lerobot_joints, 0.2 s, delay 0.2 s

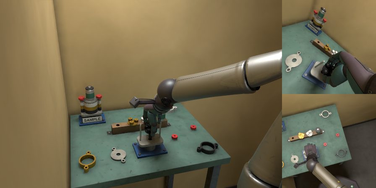R joints 76 11 92 118 -46 35 54, 483 40 97, 0 -1 -100, 98 -18 0, 38, tips 15 20 124, 22 73 126, 4 74 126, -12 68 122, -27 70 109. Torso joints 553. Base. Camera -135 406 585, 80 -42 -43, -45 -89 2
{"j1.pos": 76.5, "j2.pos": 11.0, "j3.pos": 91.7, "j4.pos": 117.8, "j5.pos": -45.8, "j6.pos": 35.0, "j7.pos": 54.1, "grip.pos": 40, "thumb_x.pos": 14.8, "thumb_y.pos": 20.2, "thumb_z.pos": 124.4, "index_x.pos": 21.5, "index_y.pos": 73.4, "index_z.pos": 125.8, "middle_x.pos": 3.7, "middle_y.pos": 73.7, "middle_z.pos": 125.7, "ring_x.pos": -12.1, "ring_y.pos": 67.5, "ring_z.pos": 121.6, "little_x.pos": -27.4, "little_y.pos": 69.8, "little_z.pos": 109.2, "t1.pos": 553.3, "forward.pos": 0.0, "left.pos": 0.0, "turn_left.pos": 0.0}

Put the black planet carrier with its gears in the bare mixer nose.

{"j1.pos": 73.2, "j2.pos": 9.7, "j3.pos": 88.0, "j4.pos": 118.2, "j5.pos": -45.9, "j6.pos": 34.2, "j7.pos": 56.7, "grip.pos": 25, "thumb_x.pos": 15.8, "thumb_y.pos": 34.8, "thumb_z.pos": 121.6, "index_x.pos": 20.3, "index_y.pos": 63.9, "index_z.pos": 124.4, "middle_x.pos": 4.0, "middle_y.pos": 68.2, "middle_z.pos": 124.4, "ring_x.pos": -12.1, "ring_y.pos": 67.5, "ring_z.pos": 121.7, "little_x.pos": -27.3, "little_y.pos": 70.4, "little_z.pos": 109.2, "t1.pos": 553.4, "forward.pos": 0.0, "left.pos": -0.1, "turn_left.pos": 0.0}
